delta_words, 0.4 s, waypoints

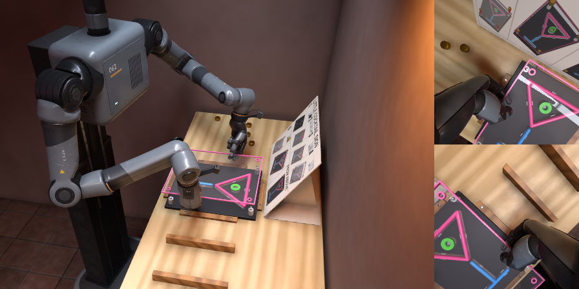R -56 924 984, 7 56 82, -5 83 -56, 1, tips 17 40 123, 24 57 124, 6 57 124, -14 43 57. L 68 922 1191, -42 57 -71, -28 -82 -49, 2, tips 17 -43 122, 25 -62 123, 6 -61 125, -14 -43 57. Base. Camera 1006, 1 59 81, 100 -1 0

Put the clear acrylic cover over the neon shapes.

R down 9 away 4 tipaway 0 close 1t502516494i499491496m500490495r500499501 L right 1 down 8 away 4 tipaway 0 close 1t503487495i499505499m500509496r500500500
